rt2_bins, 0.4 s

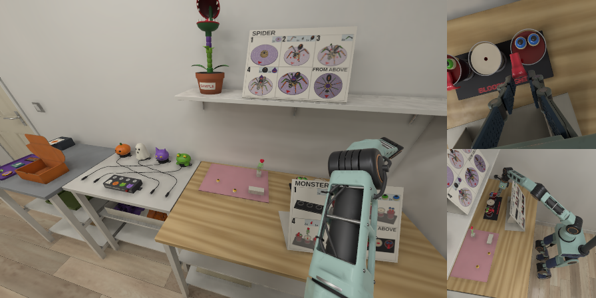R 622 -423 142, 30 -3 -95, -10 -99 0, 26. Base. Head 5 31. Camera 10 142 697, 85 7 -52, 9 -100 0

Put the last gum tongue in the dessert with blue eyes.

0 127 110 123 128 128 128 221 128 128 128 128 128
